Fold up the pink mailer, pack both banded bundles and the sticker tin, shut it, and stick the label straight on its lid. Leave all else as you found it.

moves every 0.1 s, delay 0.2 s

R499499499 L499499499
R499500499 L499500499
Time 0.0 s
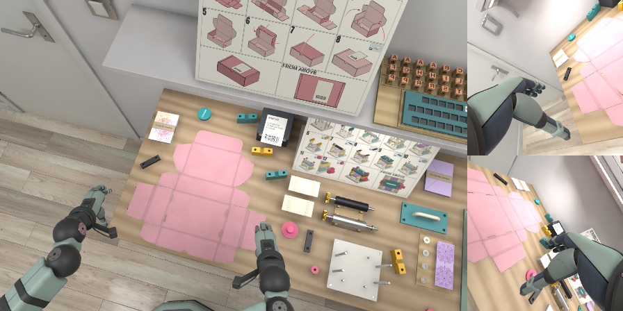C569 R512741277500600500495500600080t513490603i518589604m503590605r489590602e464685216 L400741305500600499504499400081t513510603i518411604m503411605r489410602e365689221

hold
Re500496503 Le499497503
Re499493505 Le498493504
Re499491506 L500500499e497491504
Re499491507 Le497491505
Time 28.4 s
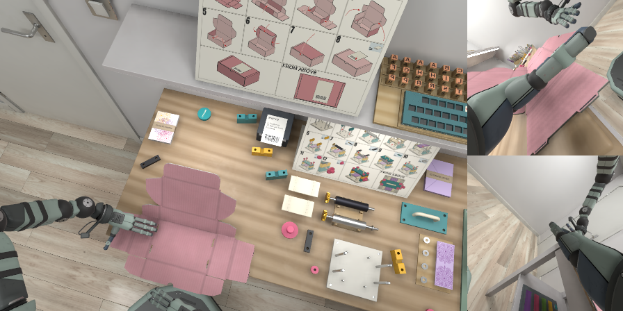C569 R439810234465592518419461543023t547587563i523621581m503626589r485622582e533737217 L408803296523597494406524525081t603497528i523379581m504371585r486378582e344703288

R495516516501499501500 L508513498
R499506522m500499500 L501509499i500497496m499502503r499501501
R503489521500500500500m500503496 Li500496493m499505506r499502503
R504472515m500503496 Li500496493m498508509r499505505
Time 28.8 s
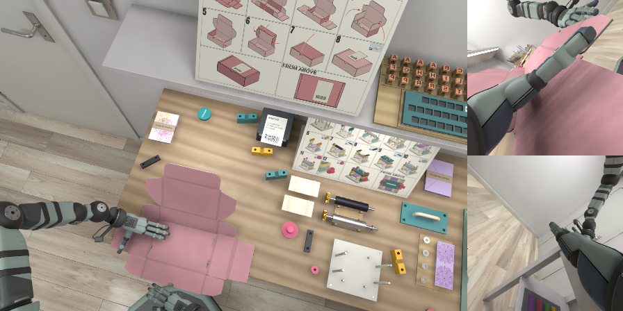C569 R437817240463591519419459541023t547587563i523621581m503626590r485622582e529740221 L414808295525597494407526525081t603497528i523377578m504368581r485376579e348708290

R504464513e511472503 Li501496493m499510512r499508509
R504463516e510471503 Li502496493r499507508
R506470525e507471506 Lm501512514r501510510
R508478532r500501499 Lt499502503i502500499m503513514r502509509
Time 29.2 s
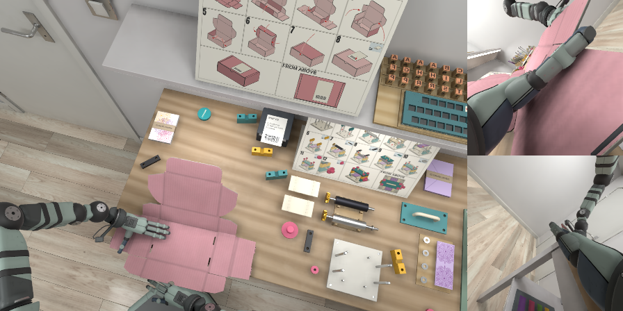C569 R438804246464591519419459541023t547587563i523621581m503626589r485621583e532730223 L414807295527596494407528524081t603496526i523373573m502367580r484377580e348708290

R509489538r499501498 Lt499504506i500504506m506513514r504509509
R509499539 Lt498506510i499505508m508513514r506509508
R507503529r493502497 Lt498503508m510514514r507508508
Rr489502498 Lt499499504i498501502m512514514r509507507
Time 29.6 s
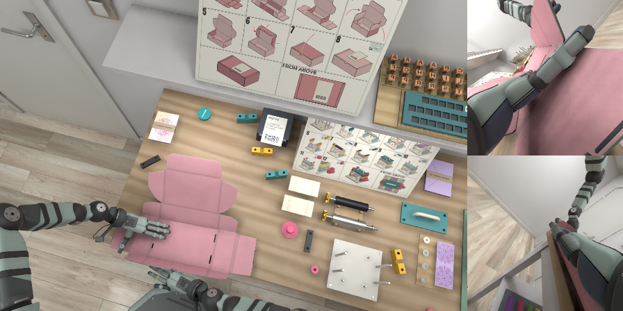C569 R441800259463591518418459540023t547587563i523621581m505626589r495619583e531723228 L415807296527596494407528524081t603498530i524376577m501369583r483379582e347708290

Rr487504497 L495508496500502505500t500498498m512513512r508506506
R501499500r488503498 Lt501498495i499501501m509511510r506505505
R497497486r489501498 Lt501499495m505507507r503504504
R493497470 Li500502502m501505505r499503503
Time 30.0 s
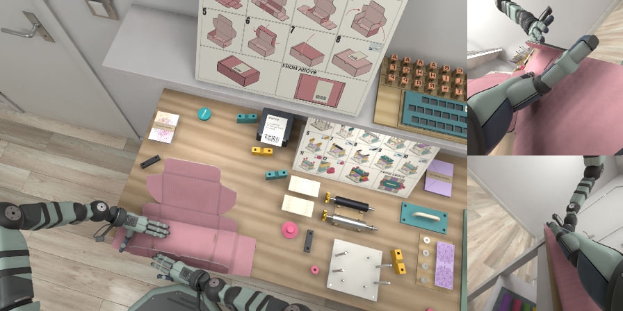C569 R442800262463591518418459540023t547587563i523621581m504626589r489623581e531722228 L415807296527596494407528524081t602497532i522377579m508371585r489379583e347708290

R491504462r492498501 Lm497504503r495502503
R492512462r495500498e503522487 L495504495m494503503r493503503
R495511474r498501498 L490492498i501503503m493505505r493504504
R498504490r504501499 L482479502i503504505m495508508r495503503e486479493
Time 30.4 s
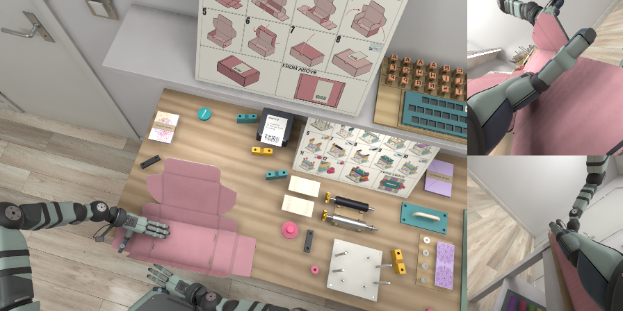C569 R439802249463591519419459541023t547587563i523621581m504626589r480620584e532727224 L414807295526596493407527524081t603497529i521378579m504369583r484377581e347708290

Rr506500500 L469479508i502502503m498506507r498495494
L458488511i500499500m503499500r503494494
Rm500499500r502503496 L451494513i499499498m504496496r505495495
Rm500503496 L451496514r504499499
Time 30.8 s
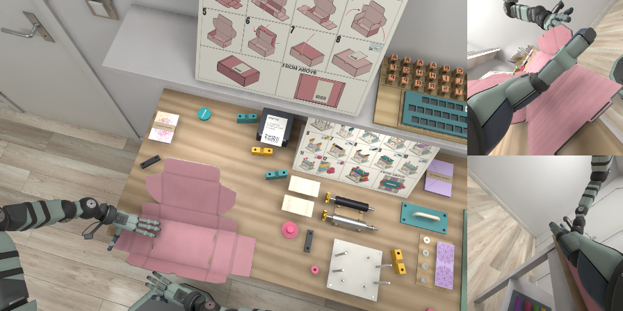C569 R438803247463591519419459541023t547587563i523621581m504626589r485618587e533729223 L402801298523597494406524525081t603497529i524381583m500375590r481378581e339701286

Rm500503496 L453497515i499498497m502498497r502501501
L458498517r501500500
L475500526500498499500i500496495
L496503536500496498500r500497497
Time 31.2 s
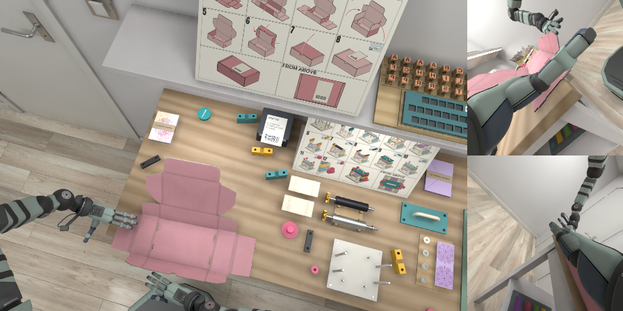C569 R438803247463591518419459541023t547587563i523621581m504626589r485619585e533729223 L382800306523597494406524525081t603497529i522381583m503372586r485379583e332701281

L509505544499495498500
L516505545499495498500i500499498r500499499
L520504541500495498500r500501501
L523503534501496498500
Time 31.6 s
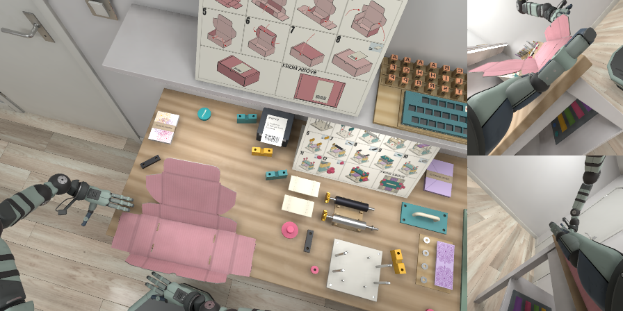C569 R438803247463591518419459541023t547587563i523621581m504626589r485619585e533729223 L384802323527596494406528519081t603497529i522379581m504372586r485377580e337712285

L533502517501498498500
L543501501500500498500i501497497
L549500491500502499500
L550499488501502499500
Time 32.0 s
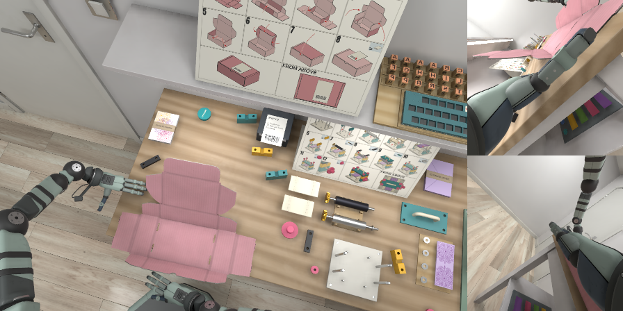C569 R438803247464591518419459541023t547587563i523621581m504626589r485619585e533729223 L398803332530595494406530516081t603497529i522380582m504372586r485378582e346720288

L550500488501502498500i500501501
L548500488500502498500
L532500491
hold
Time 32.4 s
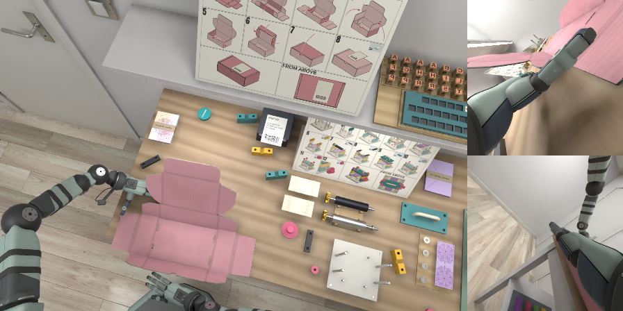C569 R438803247463591518419459541023t547587563i523621581m504626589r485619585e533729223 L418804327532595493407532519081t603497529i523379581m504372586r485378582e355719291

hold
hold
hold
R504498502500498500500 L502488495495497497500
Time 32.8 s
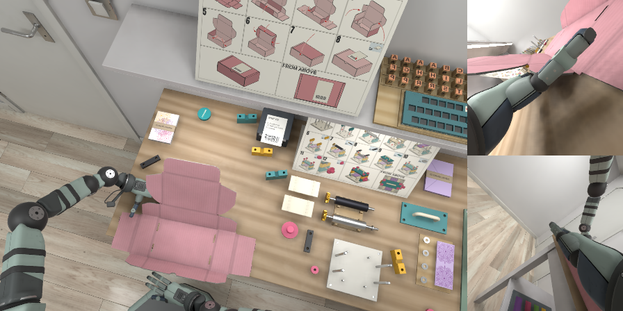C569 R438803247463591518419459541023t547587563i523621581m504626589r485619585e533729223 L421804326532595493407533519081t603497529i523379581m504372586r485378582e357719292

R507496504500497500500 L504478491489494494500e483498495
R508495505500497500500 L504473489487493492500e480497494
R508496505500497500500 L502475487487493493500e483499494
R505497505 L501483485489497496500
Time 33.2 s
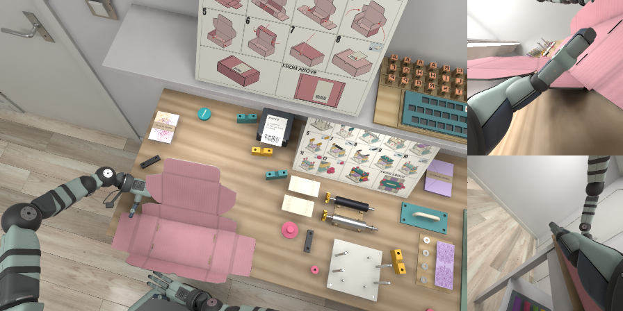C569 R440802248463591517417459539023t547587563i523621581m504626589r485619585e533726223 L423797323539591484409541508081t603497529i523379581m504372586r485378582e351718290

R502498503 L499491484490502500500
R501499503 L497496483491505503500
R501500503r500503496 L496497482491506504500
R501500503r499503495 L496498481491505503500
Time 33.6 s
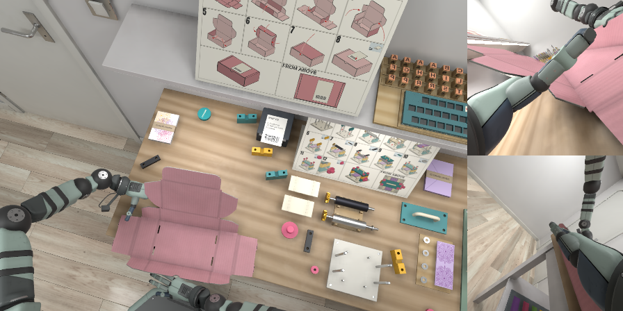C569 R442801250462591516417459537023t547587563i523621581m504626589r486619585e534724224 L422792316540587471409542502081t603497528i523379581m504372586r485378582e348716289

R501499502r499504495 L496499481491504503500i500500498
R500499502r499504494 L496499481491503503500i500499497
R500500502r498503494 L496500481491503503500i501499498
R501499504r498503494 L495502477489502503500
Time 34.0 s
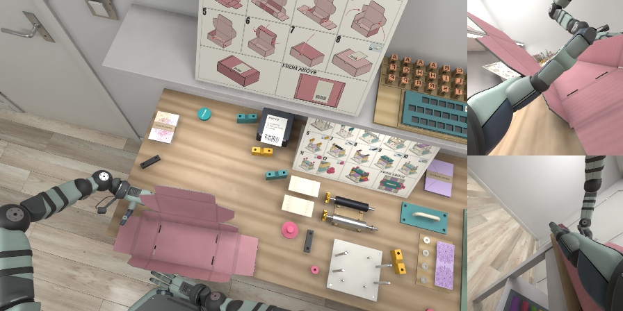C569 R442801251462591516417459537023t547587563i523621581m504626589r486620584e534724224 L420791309534584457408538502081t603497528i521379580m504372586r485378582e348715290

R502498506500500500500r498503494 L494505474488502504500i503503504
R501497508r497503494 L494507473489501504500i504505506
R501497509m500499500r497502494 L494509472492501503500
R502497511m500503496r496502494 L494512473493501503500i503505506
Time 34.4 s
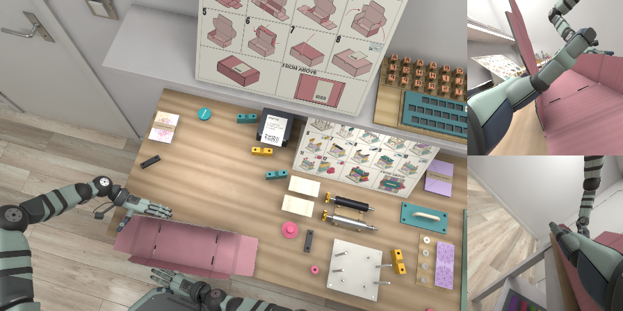C569 R443801254463591516417459537023t547587563i523621581m504626589r487621583e533722225 L418793298528577443406533498081t603497528i523378579m504372586r485378582e346715289

R503497513m500503496r496502493 L494514474494501503500i501505506
R502499513r495504492 L495512477i500505506
R502500512r495504495 L495510479499501500500i498505506m500500501
R502504510r494502497 L496508482i497505507m500503505r500501501
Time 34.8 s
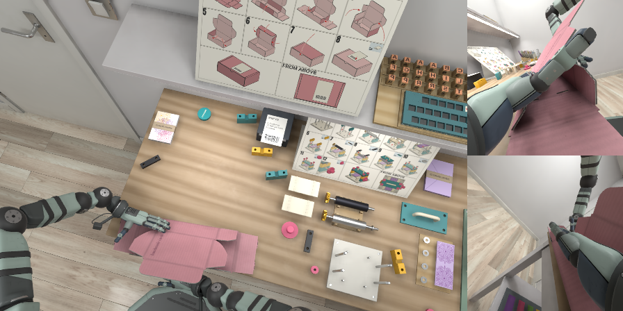C569 R443800259463591516416459537023t547587563i523621581m504626589r488621579e532721227 L415797289526573437405530495081t603497528i524378579m504370583r485378581e345717288

R502507509500501500500r494501499 L497507486i497507508m501505507r500503502
Rr493500500 L498505490i496509511m501510511r501504504
Rr493500501 Li497512513m502511512r502506506
R500501500r493499503 Lm503509510r502507508
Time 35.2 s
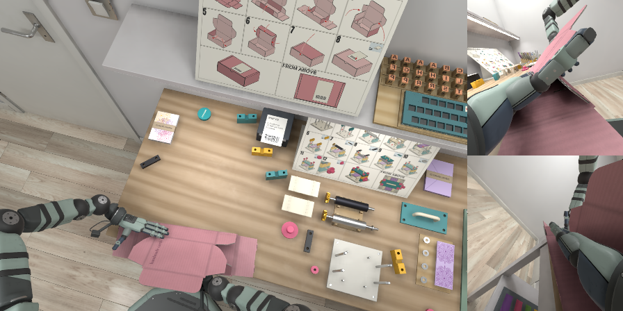C569 R444802262462591517416459536023t547587563i523621581m504626589r487625575e531722229 L415798284529572437406533495081t603497528i522377578m503368582r484377579e343717287

Rr493498503 Li499508509m504509510r503507509
Rr494498504 Li500506506r502505506
Li501503503m505507507r502506507
Rm500499500r494497504 Li501502502m504505505r501505505
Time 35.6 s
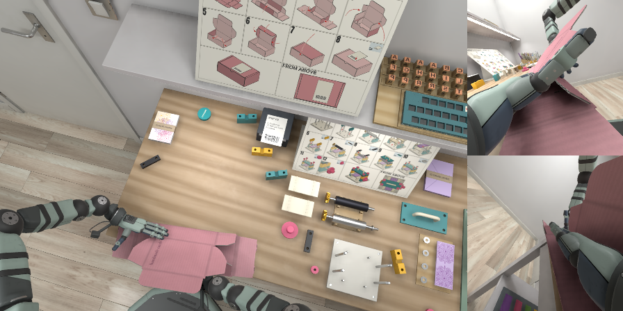C569 R444802262462591517416458536023t547587563i523621581m504626589r485625576e531722229 L415798284529572437406533494081t603497528i522379581m504370585r486378582e342717287

Rm500503496r494497504 Li500502502m503502502r499497496
Rm500503496r494496504 Lm501503502r497495494
Rr494496505 Li498504503m500504503r496495494
Rr495495506 Li497506506m498506506r495496493
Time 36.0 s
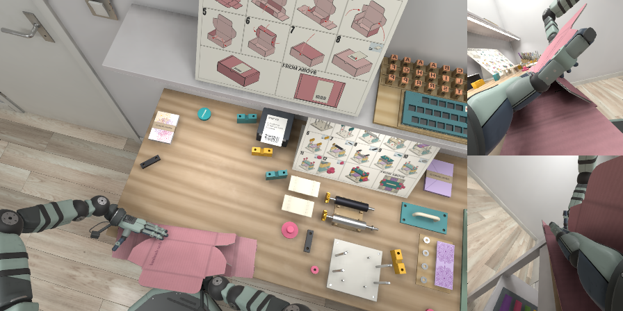C569 R444802262462591517417458536023t547587563i523621581m504626590r485626577e531722228 L414798284529572437406532494081t603497528i523377579m505369583r486377580e342717287

Rr495495506 Li497509509m498509510r496496493
Rr495493508 Lm498508510r501503503
Rr495493508 Li499506508m499506508r503505507
Rr495492509 Li500504506
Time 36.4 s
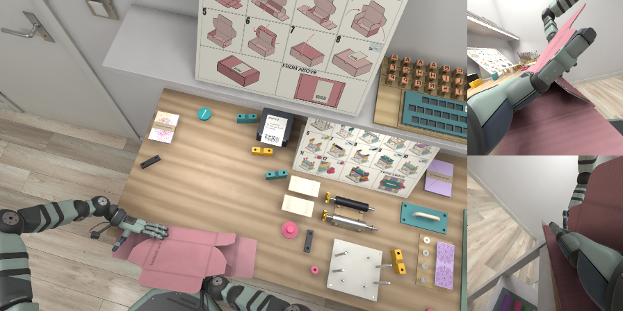C569 R444802262462591517417458536023t547587563i523621581m504626589r485625578e531722228 L414798284528572437405532495081t603497528i522378579m503369583r482373574e343717287

Li501505507m500507509
Li502507508m501509511r502503505
Rm500499500 Li502509510m502512512r503505507
Rm500503496 Li502508509m502509510r503507508
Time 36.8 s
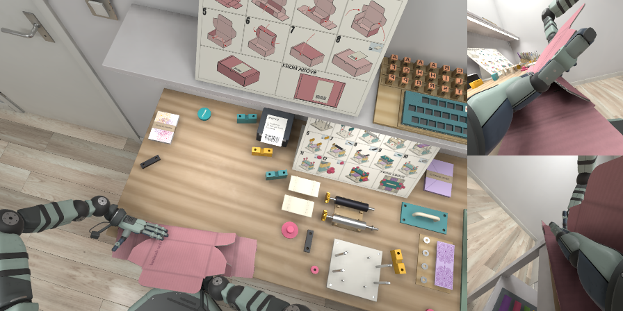C569 R444802262461591518417458536023t547587563i523621581m504626589r485623580e531722228 L414798284528572437406533495081t603497528i522378579m503369583r485377580e343717287

Rm500503496 Li501506507m502505506r502507508
Li501503503m501505505r501502502
Rr496493507 Li500498497m499501501r500500499
Li499495494m498498497r498495493
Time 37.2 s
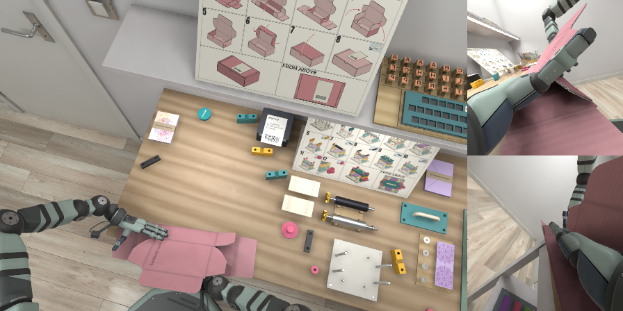C569 R444802262461591518417458536023t547587563i523621581m504626589r485623580e531722228 L414798284529572437406533495081t603497528i524379582m505370585r486378582e343717287

Li498495493m497499497
Rr496493507 Li498496493r497496493
Rr496492507 Li499496493m498504504r497496493
Li500497495m499510512r498496493
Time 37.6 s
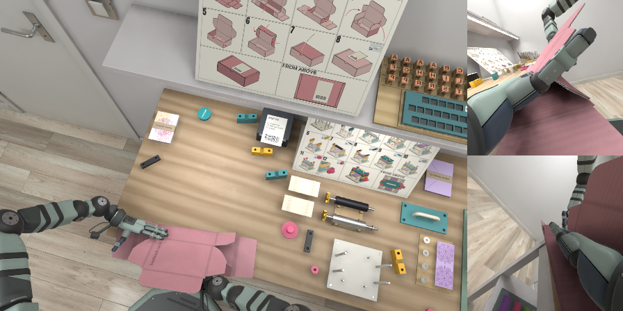C569 R444801262461591518417458536023t547587563i523621581m504626589r485623581e531722228 L414799283528572437405532495081t603497528i522374575m503366579r484374576e343717287

Rr496491508 Li502498496m500508510
Li502502503m501506509r502502502
Li501506508m502505508r502505507
Li500507510m503505508r502505508
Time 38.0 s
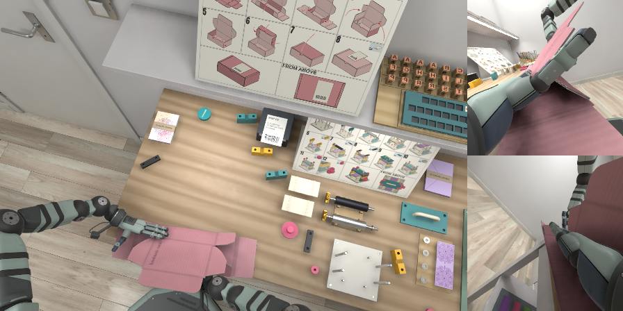C569 R443801262461590518417457536023t547587563i523621581m504626589r485622581e531722228 L414799283527572437405532495081t603497528i523373571m503366579r483371572e343717287

Rr497491509 Li499508510m503509512r501502503
Li499508510m503512514r501500500
Li498509510m502511512r502499498
Li498509510m502508509r501497495
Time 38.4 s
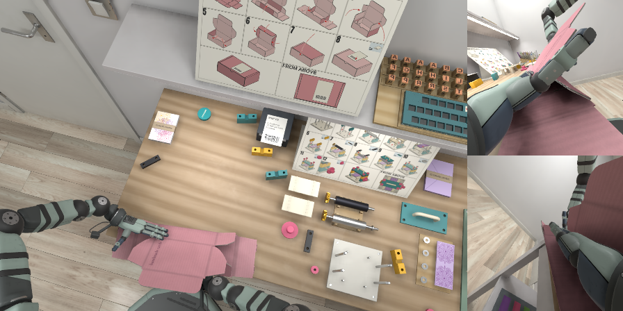C569 R444801262461590518417457536023t547587563i523621581m504626589r485622581e531722228 L414798284528572437405532495081t603497528i523377578m504368582r485376579e343717287

Li497509509m501505505r500499498
Li497508509r499500500
Li497507508m500504504
L499504497m499507506
Li498509509m499508508r499497496
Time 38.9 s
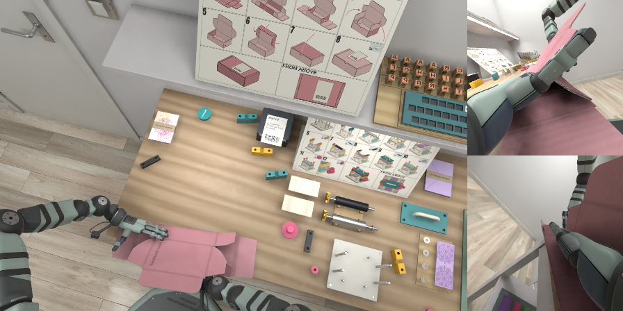C569 R444801262461591518417458536023t547587563i523621581m504626589r485622582e531722228 L414798284528572437405532495081t603497528i522378580m504370583r485376580e343717287

Li498510510m500510510r498496493
Li499509509m500508509
Lm501506508r500501501
Li500507507m501505507
Li500507506m501506507r501501502
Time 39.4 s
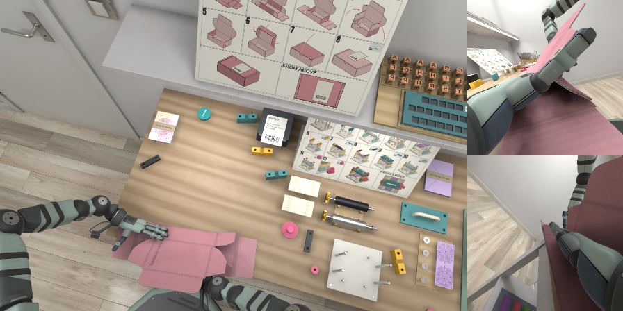C569 R444801262461591518417458536023t547587563i523621581m504626589r485622582e531722228 L415798284528572437406533495081t603497528i522379581m503371585r484374576e343717287

Li501506506m501508508
Lm501503504r500497495
Li500506507m501502502r500499499
Rr497492509 Li499507507m500502501r500501501
